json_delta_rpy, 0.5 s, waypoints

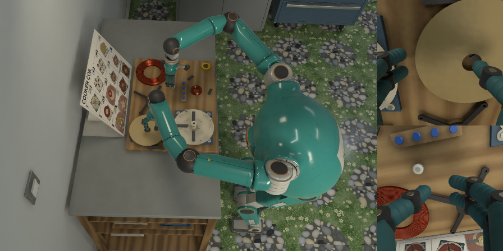R 553 -258 125, -1 1 -100, 1 100 1, 20, tips 0 -19 145, 12 18 146, -12 18 147. L 579 -24 68, 1 1 -100, 100 10 1, 77, tips 0 48 146, 12 -46 147, -12 -46 147. Base. Camera 383 821 1552, 3 -51 -86, -99 -14 4

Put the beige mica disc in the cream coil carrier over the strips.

{"right": {"position": {"x": -0.2, "y": 0.8, "z": 0.1}, "thumb": {"thumb_x": 0.0, "thumb_y": -0.4, "thumb_z": -0.1}, "index": {"index_x": 0.0, "index_y": 0.5, "index_z": 0.0}, "middle": {"middle_x": 0.0, "middle_y": 0.1, "middle_z": 0.0}}, "left": {"position": {"x": 4.1, "y": -13.8, "z": -4.0}, "rotation": {"roll": -0.6, "pitch": -0.4, "yaw": 1.5}, "thumb": {"thumb_x": 0.0, "thumb_y": 0.3, "thumb_z": 0.0}, "index": {"index_x": 0.0, "index_y": -0.3, "index_z": 0.0}, "middle": {"middle_x": 0.0, "middle_y": -0.3, "middle_z": 0.0}}, "base": {"forward": -0.2, "left": -0.2, "turn_left": 0.0}}
